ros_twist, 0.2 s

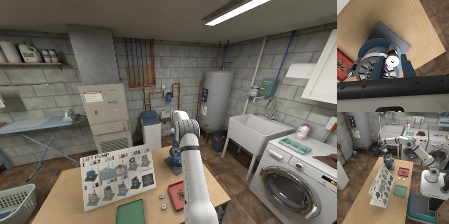R 726 -171 207, 1 0 -100, 84 -54 0, 34. Base. Camera 12 121 780, 87 -29 -39, -32 -95 0

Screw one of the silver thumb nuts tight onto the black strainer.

twist: {linear: {x: 0.002, y: 0.001, z: 0.002}, angular: {x: 0.00, y: 0.00, z: 0.70}}
gripper: {position: 0.001}
cmd_vel: {linear: {x: 0.000, y: 0.000}, angular: {z: 0.00}}
